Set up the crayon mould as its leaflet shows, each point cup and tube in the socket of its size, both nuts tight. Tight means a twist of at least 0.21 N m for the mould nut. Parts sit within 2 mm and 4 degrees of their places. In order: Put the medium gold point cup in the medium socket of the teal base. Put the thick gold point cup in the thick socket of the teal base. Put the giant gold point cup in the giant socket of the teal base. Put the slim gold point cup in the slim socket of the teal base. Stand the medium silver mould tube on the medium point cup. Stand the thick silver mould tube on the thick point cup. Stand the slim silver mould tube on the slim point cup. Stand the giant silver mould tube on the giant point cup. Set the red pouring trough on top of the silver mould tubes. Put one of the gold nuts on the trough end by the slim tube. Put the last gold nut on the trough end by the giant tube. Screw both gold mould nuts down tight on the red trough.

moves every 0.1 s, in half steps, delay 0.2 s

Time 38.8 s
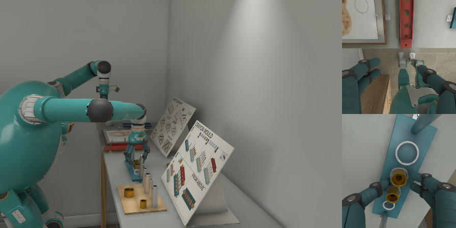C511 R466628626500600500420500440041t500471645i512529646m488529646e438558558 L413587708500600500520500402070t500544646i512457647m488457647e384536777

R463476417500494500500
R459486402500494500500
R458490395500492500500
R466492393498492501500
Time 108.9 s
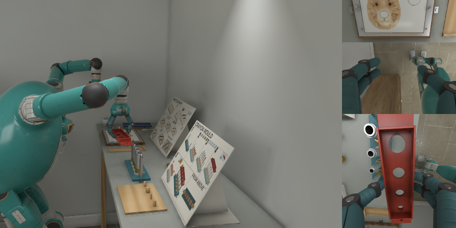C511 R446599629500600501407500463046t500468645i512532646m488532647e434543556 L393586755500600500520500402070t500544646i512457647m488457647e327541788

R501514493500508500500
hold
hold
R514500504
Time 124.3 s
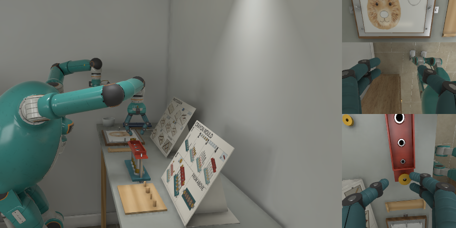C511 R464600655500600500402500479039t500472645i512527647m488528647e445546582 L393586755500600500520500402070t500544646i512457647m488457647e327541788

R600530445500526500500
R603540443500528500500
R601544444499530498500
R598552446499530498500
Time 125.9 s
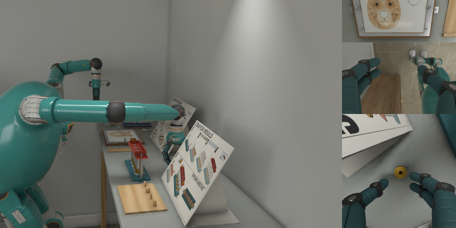C511 R510629628500600500405500531039t500472646i512527647m488528647e448564586 L393586755500600500520500402070t500544646i512457647m488457647e327541788

R498536497
R499528498
R500514500
R500504500
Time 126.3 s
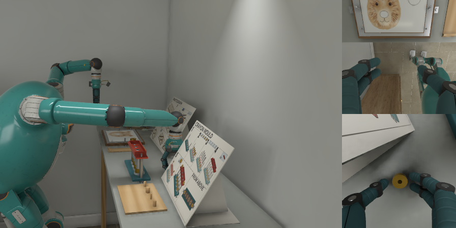C511 R509637627500600500405500531039t500472646i512527647m488528647e448567584 L393586755500600500520500402070t500544646i512457647m488457647e327541788

Rt500504500i500496500m500495500
Rt500512500i500488500m500488500
Rt500508498i500494499m500494499
Rt500519493i500485495m500485495
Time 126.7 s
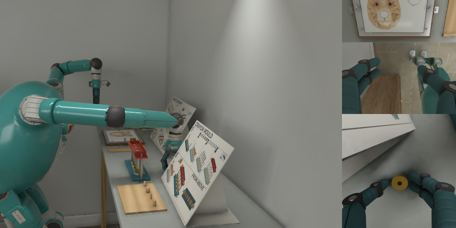C511 R509638627500600501405500531035t500474646i512525647m488526647e448568584 L393586755500600500520500402070t500544646i512457647m488457647e327541788

Rt500526487i500479491m500479491
Rt500526487i500478491m500478491
Rt500525488i500479492m500479492
hold
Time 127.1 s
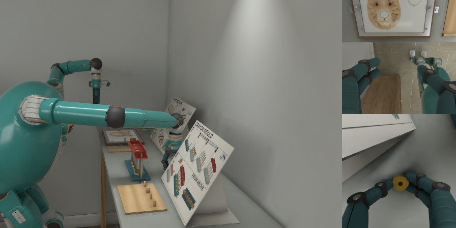C511 R509638627500600500405500531019t500482644i512518645m488518646e448568584 L393586755500600500520500402070t500544646i512457647m488457647e327541788

R500500500
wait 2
R500482500
R500458500500496500500
R496428497500486500500e497456490
R488408495500476500500
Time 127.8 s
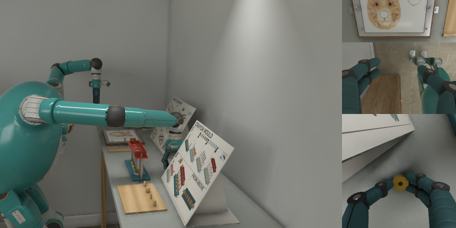C511 R509635627500600500405500531019t500482644i512518646m488518646e448568584 L393586755500600500520500402070t500544646i512457647m488457647e327541788

R475398489500472500500
R462400480500470500500
R447412470500470500500
R432430460501472502500
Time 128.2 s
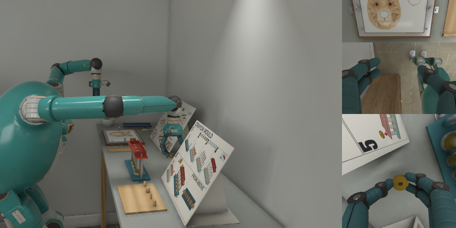C511 R505615625500600500401500513019t500482644i512518646m488518646e447557579 L393586755500600500520500402070t500544646i512457647m488457647e327541788

R416452453501470502500
R407468449498470501500
R410484449498472501500
R420496455501474502500
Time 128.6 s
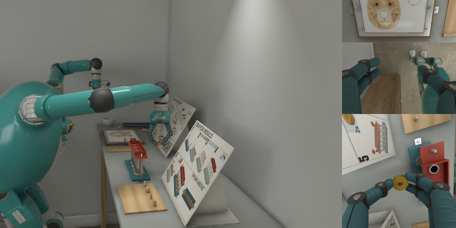C511 R489601616500600500400500491019t500482644i512518646m488518646e439549563 L393586755500600500520500402070t500544646i512457647m488457647e327541788

R447512470501480502500
R472524483499488503500
R490520494499494503500
R496508497
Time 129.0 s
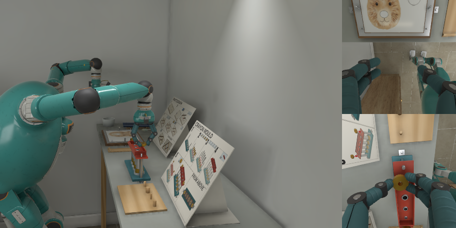C511 R474602607500600500404500474019t500482644i512518646m488518646e429547548 L393586755500600500520500402070t500544646i512457647m488457647e327541788

hold
hold
hold
R501502497
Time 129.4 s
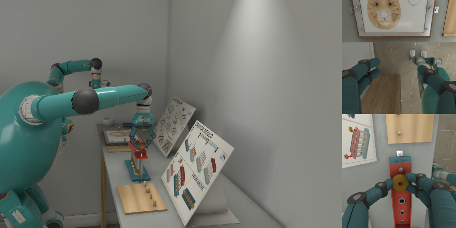C511 R473603607499600500404500472019t500482644i512518646m488518646e428548547 L393586755500600500520500402070t500544646i512457647m488457647e327541788

R502502492
R500502488
R500502488
R501506490e493492495
R501508493e495496496
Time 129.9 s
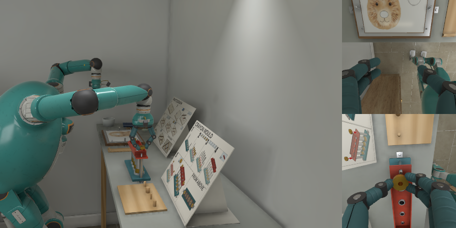C511 R474604605499600500404499472019t500482644i512518646m488518646e428548546 L393586755500600500520500402070t500544646i512457647m488457647e327541788

R501508493e495498496
R499510494e498504497
R501506497
R500508500
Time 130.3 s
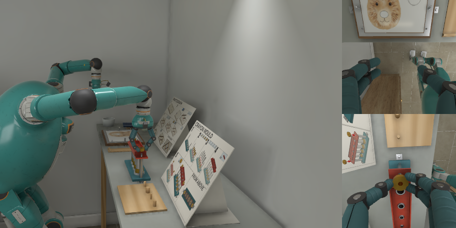C511 R474606603499600500404499472019t500482644i512518646m488518646e427547545 L393586755500600500520500402070t500544646i512457647m488457647e327541788

R501506502
R501506502
R500504500
R500504500
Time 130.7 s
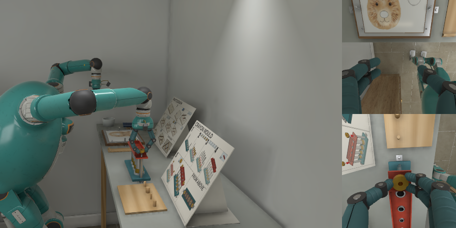C511 R474607603499600500404499472019t500482644i512518646m488518646e427548545 L393586755500600500520500402070t500544646i512457647m488457647e327541788

R500504500
R500504500
R500504500
R500506500
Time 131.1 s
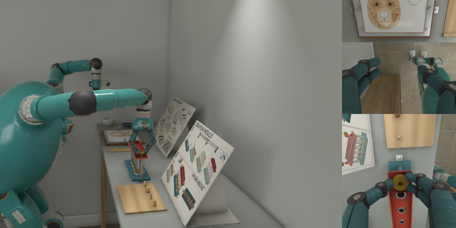C511 R474608603499600500404499472019t500482644i512518646m488518646e427548545 L393586755500600500520500402070t500544646i512457647m488457647e327541788

hold
R500502500
hold
hold
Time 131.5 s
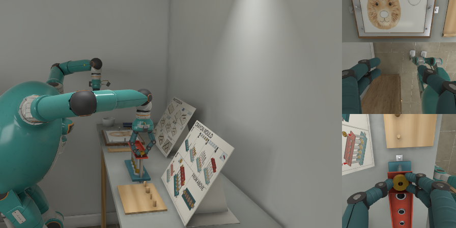C511 R474609603499600500404499472019t500482644i512518646m488518646e427549545 L393586755500600500520500402070t500544646i512457647m488457647e327541788

hold
R500502500
R500506500
R500508500
R500508500
R501508497
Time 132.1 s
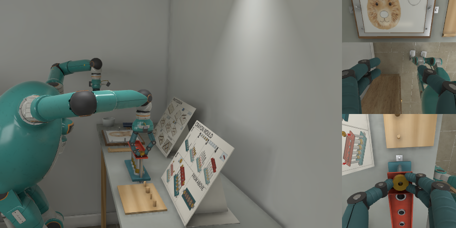C511 R474610603499600500404499472019t500482644i512519646m488519646e427549545 L393586755500600500520500402070t500544646i512457647m488457647e327541788

R501510497
R501512497
Rt500524489i500479491m500479491
R502500499
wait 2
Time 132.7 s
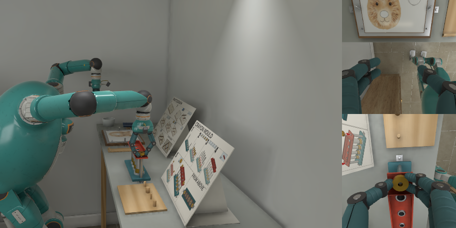C511 R474611603499600500404500472019t500482644i512518645m488518645e427549545 L393586755500600500520500402070t500544646i512457647m488457647e327541788

hold
hold
hold
Rt500517493i500485495m500485495 L508502489500490500500t500495500i500505500m500505500
R501500497t500505499i500495499m500495499 L519504476500480500500
